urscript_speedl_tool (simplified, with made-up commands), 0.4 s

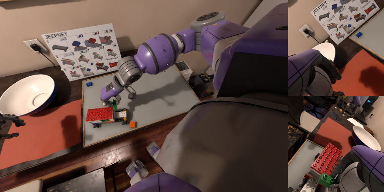R -149 439 201, 0 100 -2, -99 0 -15, 11, tips 15 33 124, 24 58 126, 6 60 125, -10 42 56. L -521 409 72, 0 100 0, 19 0 -98, 24, tips 15 -27 124, 24 -67 126, 7 -66 125, -10 -40 66. Base. Head -41 61. Camera 585, 0 87 48, 100 0 0

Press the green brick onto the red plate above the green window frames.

right: speedl(in_tool([0.069, 0.057, 0.004, -0.02, 0.00, 0.22]), a=5)
right: rq_move(255)
right: set_thumb([0.004, 0.001, -0.001])
right: set_index([0.000, 0.000, 0.000])
right: set_middle([0.000, 0.000, 0.000])
right: set_ring([0.000, 0.002, 0.000])
left: speedl(in_tool([0.000, 0.000, 0.000, 0.00, 0.00, 0.00]), a=5)
left: rq_move(190)
left: set_thumb([0.000, 0.000, 0.000])
left: set_index([0.000, 0.000, 0.000])
left: set_middle([0.000, 0.000, 0.000])
left: set_ring([0.000, 0.000, 0.000])
set_base([0.000, 0.000, 0.000])
set_head([0.00, 0.00])
